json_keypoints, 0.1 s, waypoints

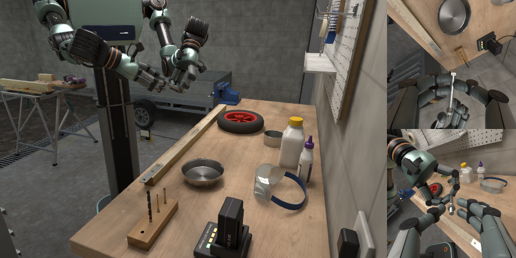R 643 93 1225, -10 87 -48, 93 -9 -35, 20, tips 0 -19 145, 12 18 146, -12 18 147. L 637 152 1186, 40 -43 -81, 91 28 30, 1, tips 0 11 129, 12 -7 130, -12 -7 130. Camera 1409 -112 1390, -86 35 -38, 38 93 0
{"right": {"points": [654.3, -11.7, 1283.4, 624.0, 94.5, 1232.4, 661.3, 91.0, 1218.6], "thumb": [0.0, -19.3, 145.0], "index": [11.5, 17.8, 146.5], "middle": [-11.5, 17.5, 146.7]}, "left": {"points": [589.8, 203.7, 1283.4, 646.6, 155.1, 1189.0, 627.9, 149.4, 1182.8], "thumb": [0.0, 10.9, 128.7], "index": [11.5, -6.6, 129.6], "middle": [-11.5, -6.9, 129.5]}}

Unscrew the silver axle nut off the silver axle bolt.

{"right": {"points": [653.4, -11.5, 1283.1, 632.2, 100.7, 1241.1, 651.5, 85.4, 1209.5], "thumb": [0.0, -19.2, 145.0], "index": [11.5, 17.9, 146.4], "middle": [-11.5, 17.4, 146.8]}, "left": {"points": [590.0, 203.0, 1283.6, 646.9, 154.7, 1189.1, 628.4, 148.9, 1183.1], "thumb": [0.0, -3.3, 119.0], "index": [11.5, 5.3, 122.1], "middle": [-11.5, 5.9, 120.9]}}
